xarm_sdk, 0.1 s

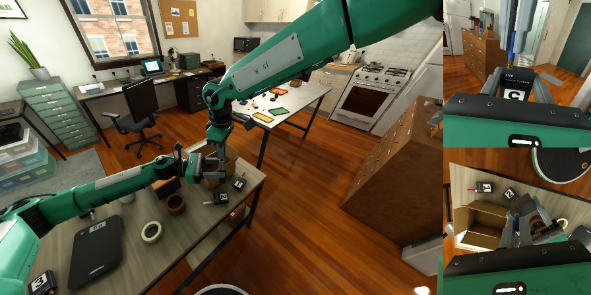R 518 0 364, -1 -2 -100, -93 38 0, 9. L 502 1 307, -1 -100 1, -100 1 0, 54. Base. Head 0 40. Camera 140 1 709, 76 0 -65, 0 -100 0
right.set_servo_cartesian([517.8, 0.4, 363.9, 179.8, -1.1, -112.1])
right.set_gripper_position(69)
left.set_servo_cartesian([502.2, 0.9, 307.0, -11.5, -89.5, 100.8])
left.set_gripper_position(418)
base.move(0.0, 0.0, 0.0)
head.move(-0.1, 40.0)

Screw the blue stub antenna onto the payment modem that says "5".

right.set_servo_cartesian([518.2, 0.4, 363.9, 179.8, -1.2, -112.1])
right.set_gripper_position(123)
left.set_servo_cartesian([502.9, 1.3, 306.4, 13.8, -89.5, 75.6])
left.set_gripper_position(343)
base.move(0.0, 0.2, 0.0)
head.move(0.1, 40.0)
